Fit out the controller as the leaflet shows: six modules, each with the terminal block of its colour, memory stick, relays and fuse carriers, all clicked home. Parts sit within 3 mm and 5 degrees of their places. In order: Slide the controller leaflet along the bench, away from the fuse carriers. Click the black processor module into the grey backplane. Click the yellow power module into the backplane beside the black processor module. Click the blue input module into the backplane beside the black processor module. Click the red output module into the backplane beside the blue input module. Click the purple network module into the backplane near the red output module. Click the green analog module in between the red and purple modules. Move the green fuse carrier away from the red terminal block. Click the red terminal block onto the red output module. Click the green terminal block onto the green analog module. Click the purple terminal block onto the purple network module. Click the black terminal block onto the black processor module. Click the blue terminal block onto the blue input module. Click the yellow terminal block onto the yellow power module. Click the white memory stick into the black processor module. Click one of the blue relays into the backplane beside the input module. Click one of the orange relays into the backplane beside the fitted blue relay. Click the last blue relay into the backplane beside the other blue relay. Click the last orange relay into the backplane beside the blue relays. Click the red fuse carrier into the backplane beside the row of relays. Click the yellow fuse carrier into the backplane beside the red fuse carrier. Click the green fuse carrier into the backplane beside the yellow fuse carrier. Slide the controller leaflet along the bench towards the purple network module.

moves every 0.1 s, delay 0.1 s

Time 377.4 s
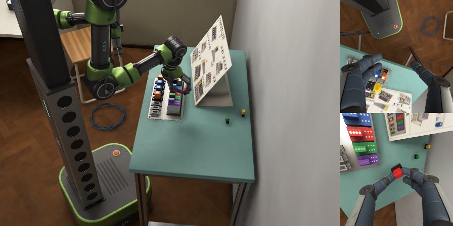C546 R518781553543590493589456489011t500491646i512518646m488521647e439731507 L440776620506600495485505599061t500539646i512461647m488461647e355724614

R431526538498533525500
R435538536493527523500
R447550529491519518500
R460557522491513514500
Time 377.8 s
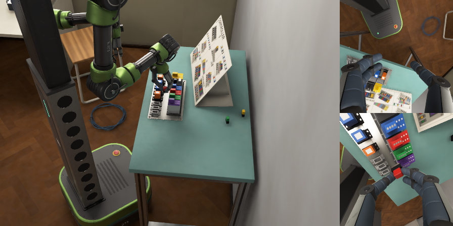C546 R495790565514597480588478457011t500491646i512518646m488521647e442731506 L440776620505600495485505599061t500539646i512461647m488461647e355724614

R476550513494507509500
R488538506496503505500
R495522502
R498512500
